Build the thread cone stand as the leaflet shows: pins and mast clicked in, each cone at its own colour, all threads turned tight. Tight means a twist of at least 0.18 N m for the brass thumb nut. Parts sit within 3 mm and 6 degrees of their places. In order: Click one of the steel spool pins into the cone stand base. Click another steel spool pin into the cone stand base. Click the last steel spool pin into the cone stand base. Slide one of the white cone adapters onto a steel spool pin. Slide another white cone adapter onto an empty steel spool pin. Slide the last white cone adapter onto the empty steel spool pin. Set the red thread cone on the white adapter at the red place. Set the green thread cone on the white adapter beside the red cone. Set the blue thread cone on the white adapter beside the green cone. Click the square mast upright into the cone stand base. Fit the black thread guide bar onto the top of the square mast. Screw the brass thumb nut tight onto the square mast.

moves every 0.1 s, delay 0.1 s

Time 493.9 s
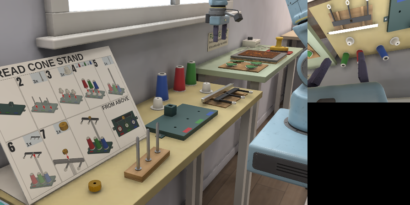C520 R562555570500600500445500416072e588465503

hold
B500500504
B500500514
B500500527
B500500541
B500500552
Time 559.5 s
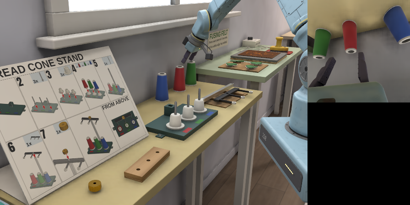C520 R532579590458587527446500416060e596486526

hold
R500500501
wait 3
R499506502
R496513505
R494518507
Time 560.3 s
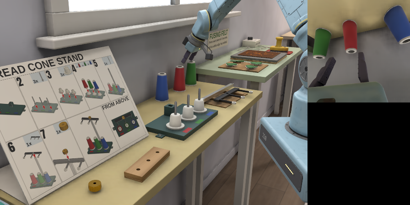C520 R532580590458587527446500416060e595486527

R492519507501501500500
R491520507
R490520506500500500488
R493517507
R495512506
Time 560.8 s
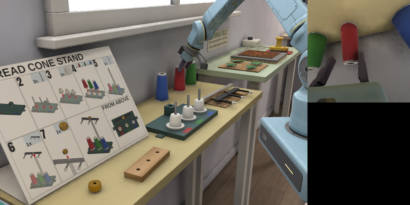C520 R527591594458586527446500416059e591494532

R498507503
hold
hold
R500501501500500500491
hold
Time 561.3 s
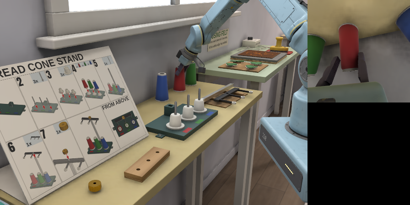C520 R526594596458586527446500416048e589498534

R500500500
R500500500500500500494
hold
hold
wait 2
R500495500
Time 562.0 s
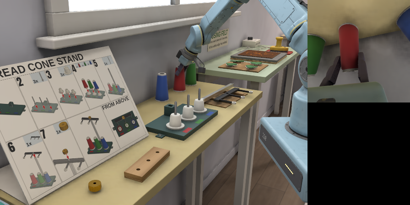C520 R526594596458586527446500416041e589498534

R500489498
R499483488
R497479475
R496479461
R495482453
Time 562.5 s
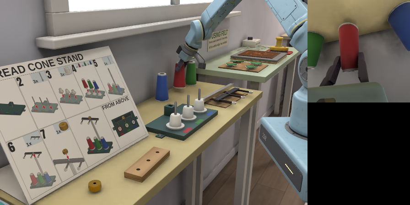C520 R525588591458586527446500416041e589491529

R494483448
R495484448
R495485447
R494487448
R494488448
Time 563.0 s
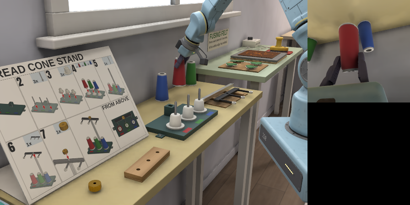C520 R523578563458586528446500416041e587475511

R494488447
R494489447
R494490448
R495490451
R495491453
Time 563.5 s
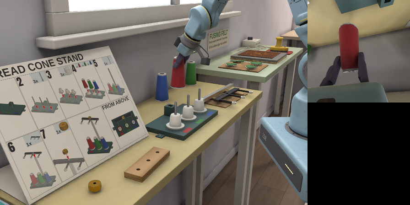C520 R520572534458586527446500416041e583464489

R495492458
R496493465
R497494469
R497494471
R497495473
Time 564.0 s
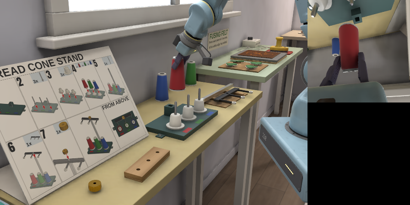C520 R518568513458586527446500416041e581459470

R497495476
R498496477
R498496477
R497495477
R497495477
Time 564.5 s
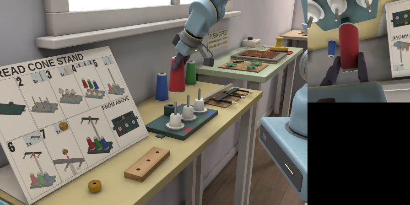C520 R516565499458586528446500416041e582457457

R497496477
R497496477
R498497477e505499485
R498502482e501501490
R498506487e495502492
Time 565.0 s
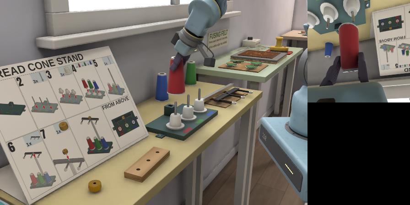C520 R515563486458586528446501416041e584456446

R498506491e495502494
R500503496e497501497
Re499500499
R500500500
hold
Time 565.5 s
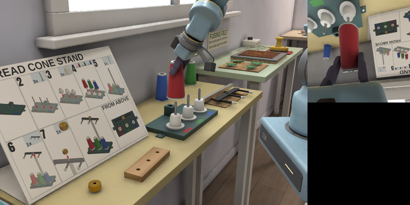C520 R514565482458586528446500416041e582457444

hold
hold
R500505499
R500511499
R500518500
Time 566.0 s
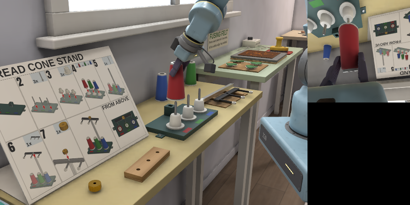C520 R514566482458586528446500416041e581457444

R500524500
R499527500
R500529500
R500526500
R500522500
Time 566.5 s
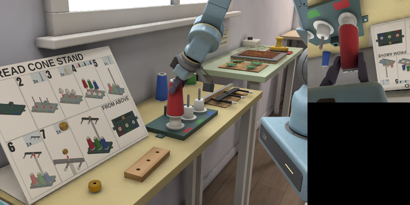C520 R514579482458586527446500416041e568462446

R501516500
R501512500
R500508500
R500505500
R500502500
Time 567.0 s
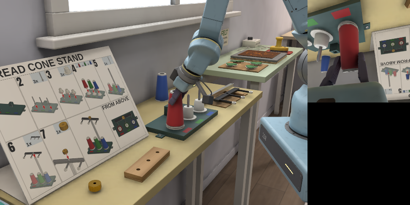C520 R514588482458586527446500416041e559467447

hold
hold
R500501500500500500518
hold
hold
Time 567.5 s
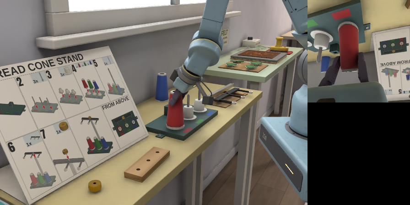C520 R514588481458586527446500416048e558468447

hold
hold
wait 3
R502495498
R504490496
R507483493
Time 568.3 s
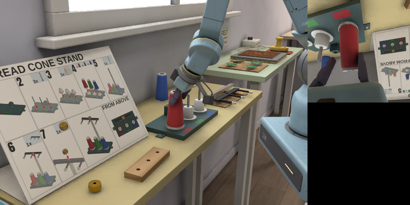C520 R514588481458586527446500416059e559467446

R509479494
R510478509
R508481528500500501500
R505486537
R503491537
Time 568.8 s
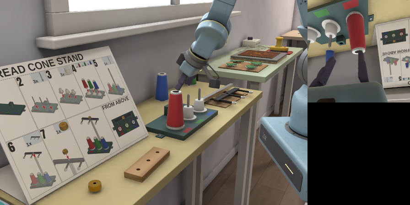C520 R519576487457586527446500416059e572460449

R502493537501500501500
R502494537
R502494534
R502494534
R504495534501500500500
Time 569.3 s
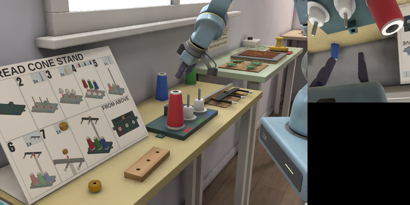C520 R520573507456585528446500416059e577459465

R505496533
R504496533501501501500
R505497534
R506498533
R507498534
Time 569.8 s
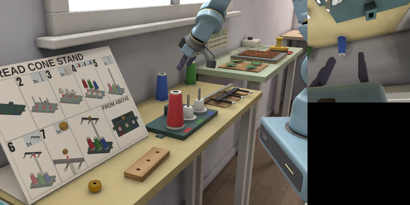C520 R522571525456585529446500416059e582460480

R508499536
R509500537501500501500
R510500539
R511500543
R512500548500500501500
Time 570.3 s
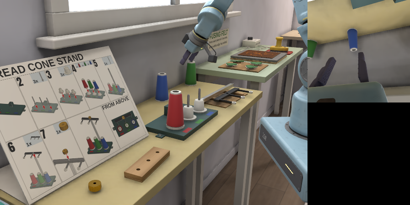C520 R527570546455584530446501416059e592465497

R513500550
R514501551501500501500
R515502551
R517503551
R518503549501500501500e532531532
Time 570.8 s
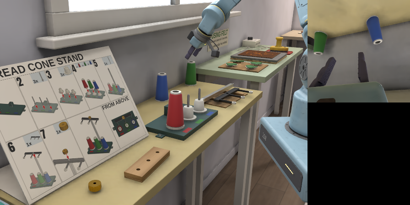C520 R535571574454583530446500416059e609476518

R519504549e531533530
R521505550500500501500e526534527
R521506549
R520506547501500501500
R518507545
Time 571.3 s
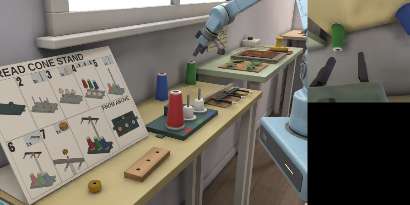C520 R546574601453583530446500416059e624494534

R509510533501500501500
R499513519
R495510508
R498505503
R500501501
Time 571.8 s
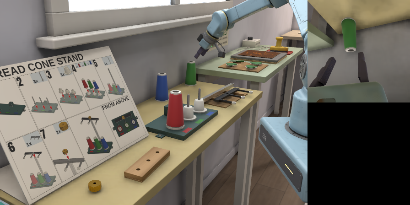C520 R548579614452582531446500416059e625507542

hold
hold
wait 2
R498507503
R497514505
R494518507
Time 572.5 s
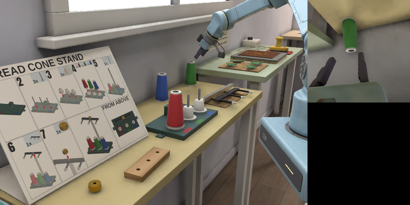C520 R548580614452582532446501416059e624508542

R491518508
R489520508
R489520508500500500489
R491516508
R493513507
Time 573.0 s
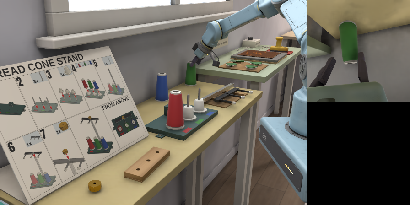C520 R544590618452582531446500416059e619517547

R497508504
hold
R500499500
R500500500500500500490
hold
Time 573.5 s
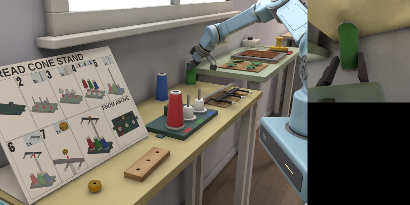C520 R541594620452582531446501416048e617520548

hold
R500500500500500500495
hold
hold
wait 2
R500495500
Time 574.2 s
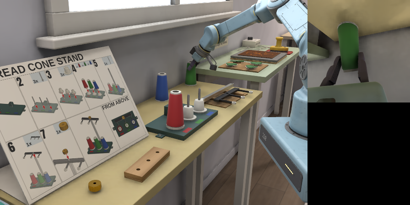C520 R541594620452582531446501416041e617520548

R499489498
R498484489500501500500
R497482477500503500500
R495484465500505500500e498461482
R492486455500506500500
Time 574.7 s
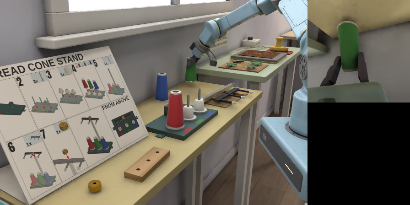C520 R541588615452582532444500417041e617512545

R492489451500506500500
R492489450500506500500
R493489451500506500500
R492489451500506500500
R493489452499506500500
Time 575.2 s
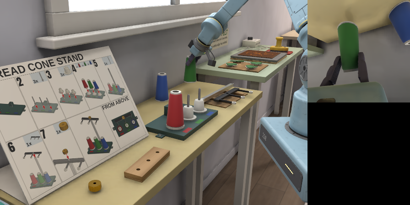C520 R536581586456581538434500425041e604486528

R493489453499506499500
R493490456500506499500
R493491457500506500500
R494491460500505500500
R494491462500505500500
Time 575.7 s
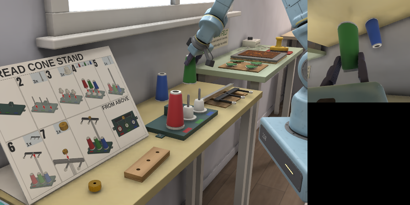C520 R533575561461582543426500433041e584469502

R494492463500505500500
R495493466500504500500
R495493468500503500500
R494493468500504500500
R495494470500504500500
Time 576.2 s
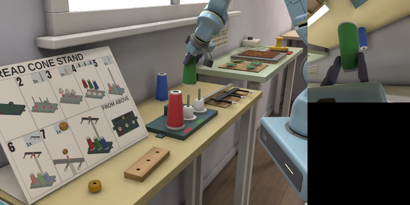C520 R530571542464581546421500439041e575463480

R495494472500503499500
R496494473499503499500
R495494472499503500500
R496495474500503500500
R496495474500503500500
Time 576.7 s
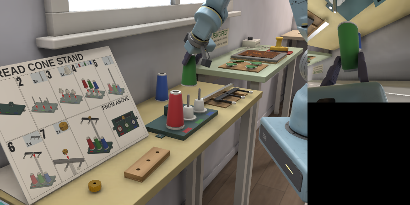C520 R527567527468582548417500444041e573461463

R495495473500503500500
R496494474500503500500
R495495474500503500500
R496494473500504500500
R496494472500504499500
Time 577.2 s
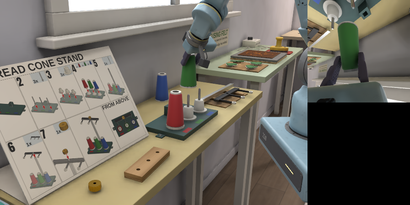C520 R525564514470582550414500449041e572461445

R496499476500503499500
R496505482500502500500
R498506490
R499503495
R500501498
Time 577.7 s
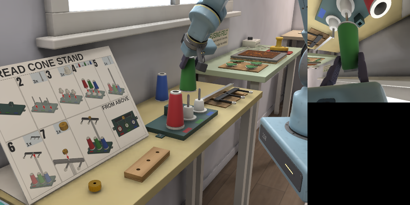C520 R524564502473582551411500454041e571463432

hold
hold
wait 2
R501505499501500500500
R502510498
R501518498
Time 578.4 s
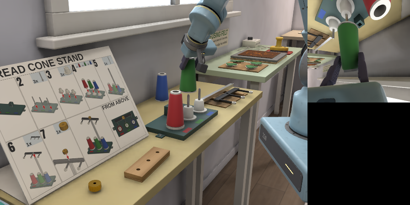C520 R524566502473581552412500453041e570464431

R501524499
R500527500
R500527500
R500526500
R500523500
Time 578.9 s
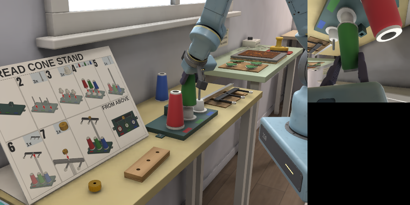C520 R524579501473581552411500454041e559469435

R501516500
R500511500
R500507500
R500506500
hold
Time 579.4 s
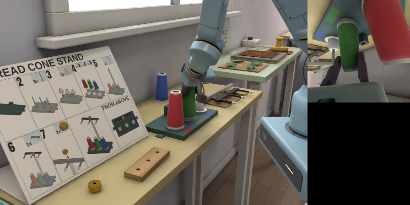C520 R524587501473581552412501453041e551474437

hold
hold
R500500500500500500519
hold
hold
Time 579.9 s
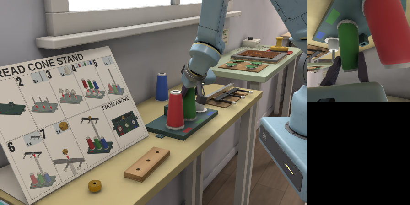C520 R524588501473581552412501453041e550475438

hold
hold
hold
R501496497
R502491493
R503484488
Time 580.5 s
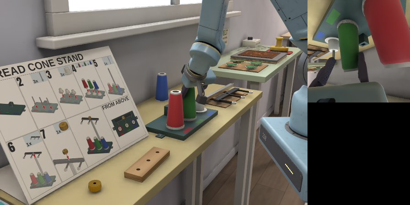C520 R524587501473581552412501453060e551474437

R503480488
R501478503500496499500
R497478520499493499500
R495486529499492499500
R493493530499492499500
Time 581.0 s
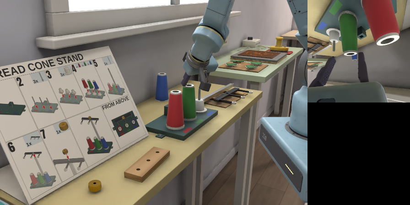C520 R525577501471582550414501449060e562466437

R493497530499492499500
R494498530499493500500
R494499528499493500500
R493500528500493499500
R495500528500494499500
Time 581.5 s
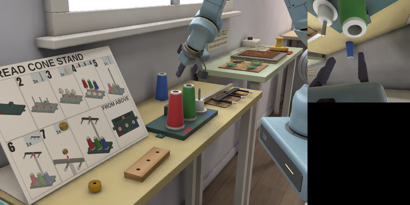C520 R521575518466583543423501437060e566464459

R495500526499494499500
R495499527499494499500
R495499527499493499500
R495500527499493499500
R495500527499494500500
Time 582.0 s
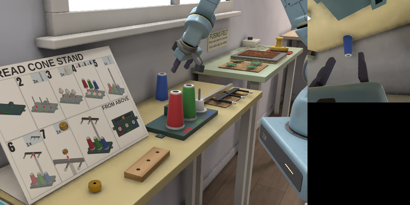C520 R518575532463585538431502427060e570465478

R495500527499494500500
R495500528499493499500
R494501532499493499500
R492502533499492499500
R492505527499494499500
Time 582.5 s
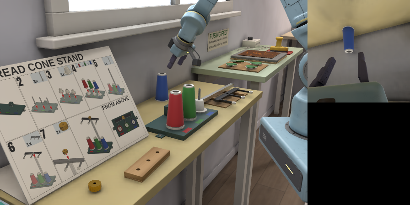C520 R515575546460586532440501420060e579470499

R493510517500497500500
R494510507
R497505503
R499502501
hold
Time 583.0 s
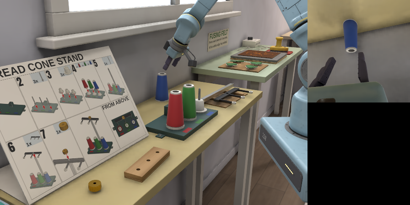C520 R511579557458586528446501416060e581476510

hold
hold
hold
R498506502499500500500
R497513504
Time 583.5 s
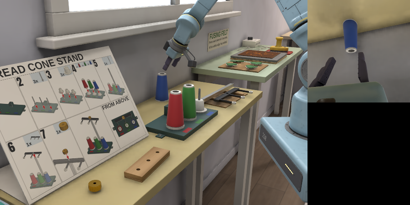C520 R511579557458586528446501416060e581476510

R495518506
R492519507500499501500
R490520507
R491520507500500500488
R493516506
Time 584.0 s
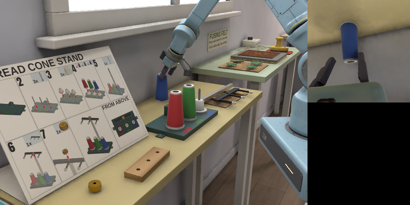C520 R507590560457586527447500415060e575483516

R495513506
R497507504
hold
hold
R500500500500500500491
hold
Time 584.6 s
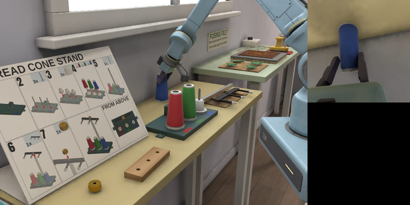C520 R505594562458586527447500415048e571488518

hold
R501500500500500500494
hold
R500500500
hold
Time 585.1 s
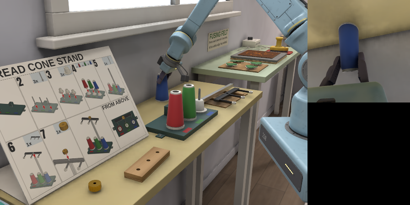C520 R506594562458586527447500415041e572488518

hold
R500495500
R501489499
R506482493500498500500
R511479484500495500500
R518478475500492500500
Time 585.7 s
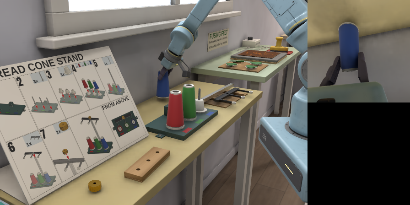C520 R507589560457587526448500414041e575485517

R524478467500489500500
R526479465500488500500
R526479464500488500500
R526479463499488500500
R527479463499487499500
